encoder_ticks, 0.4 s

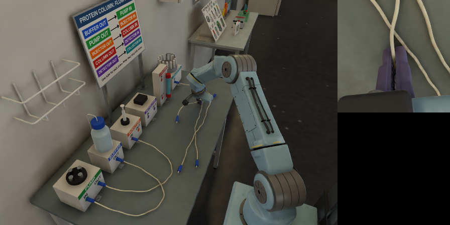R joints 55 55 12 78 -49 48 70, 459 -523 25, -4 -30 -95, -96 28 -5, 3. Torso joints 527. Base. Camera 192 491 821, 31 -70 -64, -92 -39 -2
2679,2670,2183,2934,1493,2597,2850,3,527,0,0,2048

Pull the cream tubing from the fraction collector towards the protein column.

2679,2670,2183,2935,1494,2597,2850,27,527,0,0,2048
